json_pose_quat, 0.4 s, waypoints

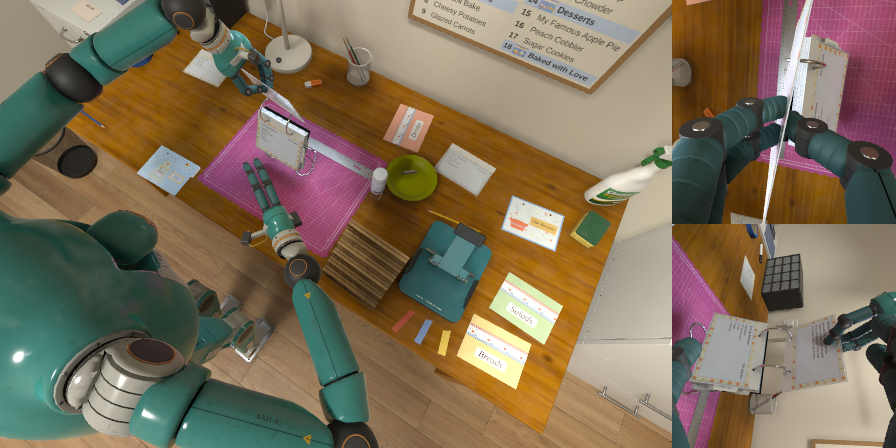R 396 -120 283, 47 87 -15, 17 8 98, 120, tips 0 -69 145, 12 68 146, -12 68 147. L 602 14 328, 29 -28 -92, -96 -5 -29, 0, tips 0 4 143, 12 -3 145, -12 -6 146. Base. Camera 218 -458 948, 28 20 -94, 55 -83 -1
{"right": {"position": [0.396, -0.120, 0.283], "rotation": [0.124, 0.226, 0.724, 0.640], "gripper": 0.120, "thumb": [0.000, -0.069, 0.145], "index": [0.012, 0.068, 0.146], "middle": [-0.012, 0.068, 0.147]}, "left": {"position": [0.602, 0.014, 0.328], "rotation": [0.006, -0.695, 0.689, -0.206], "gripper": 0.000, "thumb": [0.000, 0.004, 0.143], "index": [0.012, -0.003, 0.145], "middle": [-0.012, -0.006, 0.146]}, "base": [0.000, 0.000, 0.000]}

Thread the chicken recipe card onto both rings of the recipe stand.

{"right": {"position": [0.397, -0.120, 0.283]}, "left": {"position": [0.600, 0.014, 0.328], "rotation": [0.003, -0.693, 0.691, -0.203], "thumb": [0.000, 0.002, 0.142], "index": [0.012, -0.003, 0.144], "middle": [-0.012, -0.003, 0.144]}}
